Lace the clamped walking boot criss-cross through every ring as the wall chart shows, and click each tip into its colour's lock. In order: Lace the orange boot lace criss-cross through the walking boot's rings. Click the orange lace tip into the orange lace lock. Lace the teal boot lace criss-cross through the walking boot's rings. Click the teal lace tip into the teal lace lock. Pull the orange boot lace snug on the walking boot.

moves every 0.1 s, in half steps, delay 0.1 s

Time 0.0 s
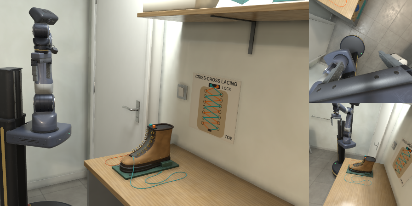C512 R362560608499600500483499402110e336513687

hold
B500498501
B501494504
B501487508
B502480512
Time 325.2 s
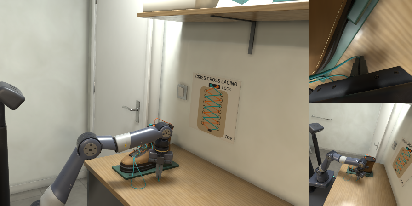C512 R513662569497600500600503496002e436616542

hold
R494490500502504499500
R492474500503510497500
R488442501505526490500
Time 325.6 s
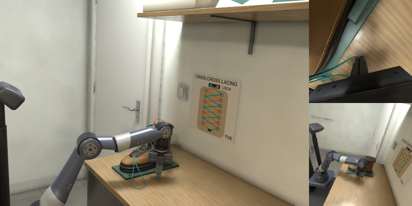C512 R512662569497600500600503495002e435616542

R482414503509544481500
R476398503512556476500
R475400501514560475500
R475406501516560475500
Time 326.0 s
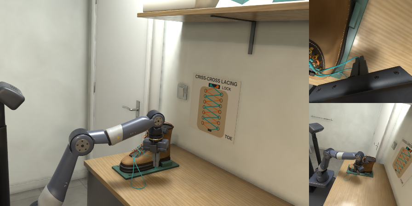C512 R509645570511599505594492466002e427611540

R475414499518562476500
R477430498521562477500
R478446496523560479500
R479458492528560482500
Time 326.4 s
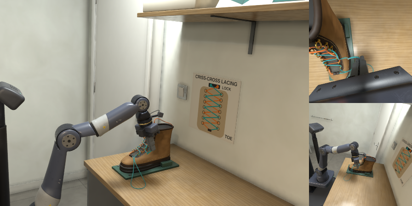C512 R503625570535593508560484422002e410605535

R478468490530560483500
R479472492530558483500
R478474496532556482500
R477474500537556483500
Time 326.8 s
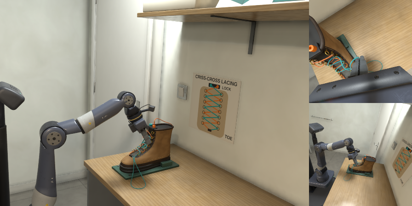C512 R498618568552585509519499402002e397602530

R478476504541554484500
R477478509546550485500
R479480512550546486500
R480482518552542485500
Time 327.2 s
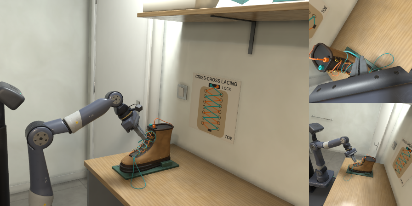C512 R494614569565575510485526405002e389602525

R483486521552540485500
R489496526556538486500
R498506528556534486500
R506516534560532483500
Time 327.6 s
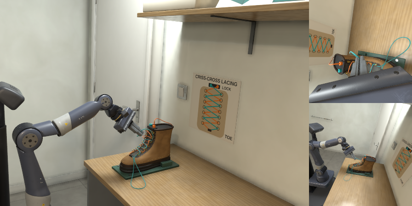C512 R491611574577561516465563431002e380603519

R513526538560528483500
R517528537554524485500
R520526534546520485500
R521522531534514488500
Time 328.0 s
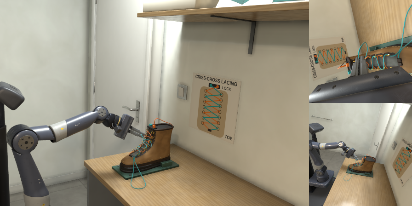C512 R493616582589542521465589472002e378603516

R522516525525508493500
R520510517514504498500
R513504509504502499500
R507500504
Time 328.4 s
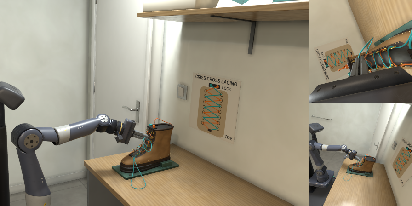C512 R498620589592532521469595492002e382603519

hold
hold
hold
hold
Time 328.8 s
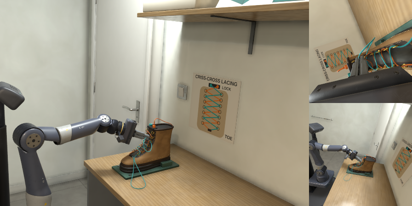C512 R498620589593531521470595492002e382603519

R501500502498506499500
R500498508495510497500
R499498511495508497500
R496498509498506499500
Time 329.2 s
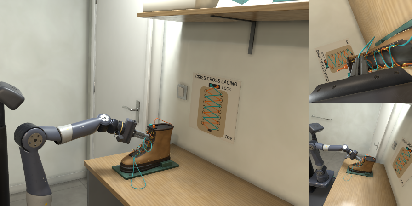C512 R499620590594530517471595491002e384602521

R496500507498506501500
R496500507498504501500
hold
R500500500
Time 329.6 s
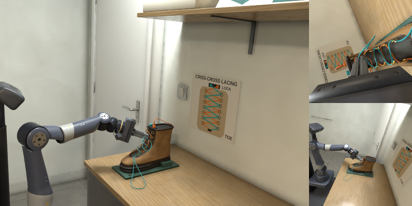C512 R498619592594530512471595491002e386602522

hold
hold
hold
R502500508502484499500
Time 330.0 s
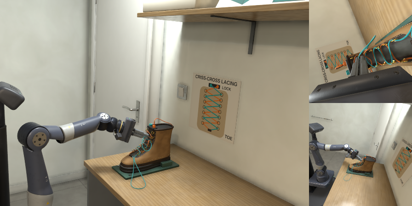C512 R498620592594530513471595491002e386602522

R505502517504468499500
R503500516504466501500
R498500515504470501500
R494500516502478499500
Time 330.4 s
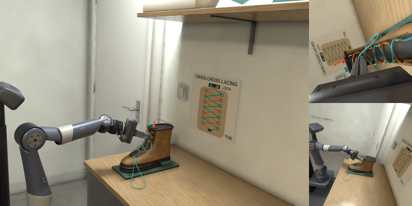C512 R498620595590530532473595487002e384602520

R494500516502484499500
R495500512500488500500
R495500506499490498500
R499500502
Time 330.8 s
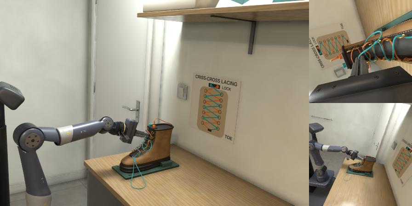C512 R497620599585529544475596484002e382603520

hold
R500500500
hold
hold
R500500500498500501511
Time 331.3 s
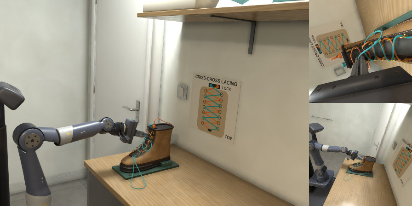C512 R497620599585529544476596484002e382603520

hold
R500500500500500500500
hold
hold
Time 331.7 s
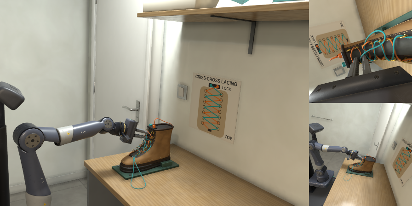C512 R497620599585529544476596484013e382603520

hold
R499500498
R494498495
R488496493500500500507
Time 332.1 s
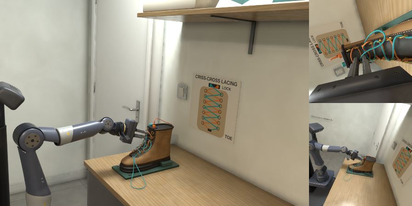C512 R497620599585529544476596483013e382603520

R483494490
R480494487
R480494487
R483494490
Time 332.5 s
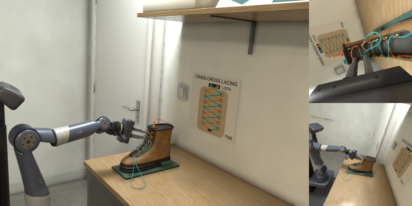C512 R493619597585529544476596483020e379603517

R490498495
R497500497
hold
hold
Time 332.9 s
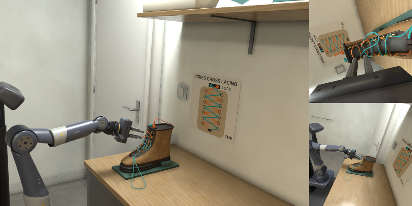C512 R491619596585529544476596483020e377604515

hold
R497500505483506499500
R495500510463512496500
R492498515448518494500
R490498515440522492500
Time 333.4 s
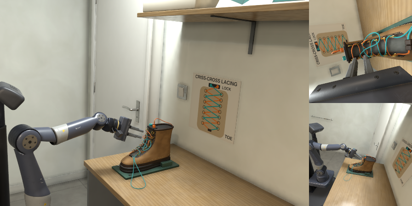C512 R490619597588535532476591467020e380603516

R490498515437524491500
R492498515435524490500
R494500514435524492500
R498502513435524492500
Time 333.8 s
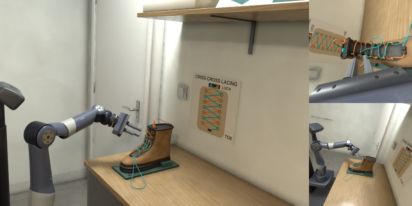C512 R488618601593536498472568432020e390602527

R503504512435524492500
R507506510437524491500
R509508510437524491500
R509508510437524491500
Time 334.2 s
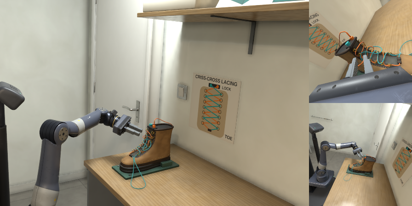C512 R489619604591522465460531414020e399605546

R509506508445520491500
R506504505459516493500
R504502501476510496500
hold
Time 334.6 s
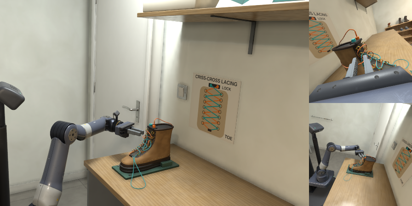C512 R490620606586501448448501414020e405610560

hold
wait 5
R501498496
hold
hold
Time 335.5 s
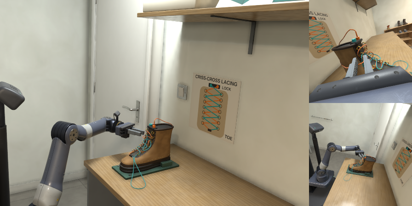C512 R490620606585500448448500415020e405610561

hold
R509500493500508500491
R518502489500516500500
R519508488500516500500
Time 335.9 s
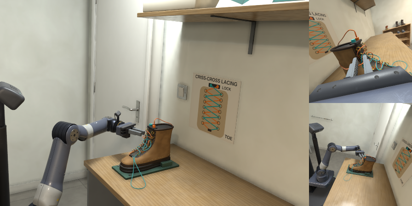C512 R492620605583500444444500417013e406611562

R515510487500510500500
R511512488
R508510491500502500500
R503506495
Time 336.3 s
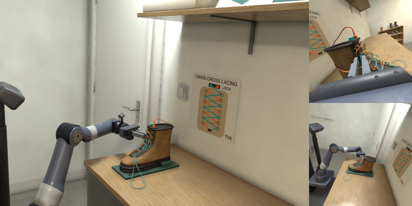C512 R495623603579500439439500421011e410613565

hold
hold
R501498498
hold
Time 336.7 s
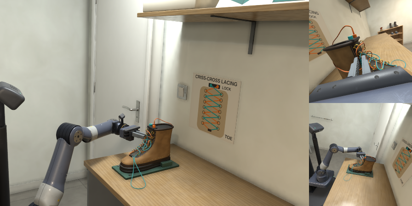C512 R495623603579500439439500421011e410613565

hold
hold
hold
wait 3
R501498498500500500495
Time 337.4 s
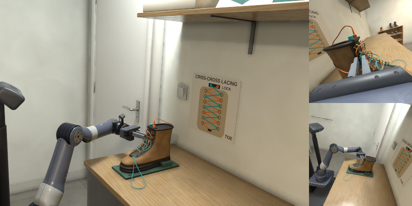C512 R495623603579500439439500421011e410613565

R501498498500500500495
hold
hold
hold
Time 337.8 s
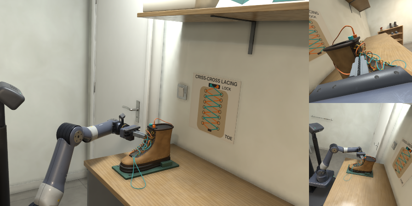C512 R495623603579500439439500421004e410613565

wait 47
R498494499
R494488502
R491482505504500505500
R489476505509500510500
R487474504513500515500
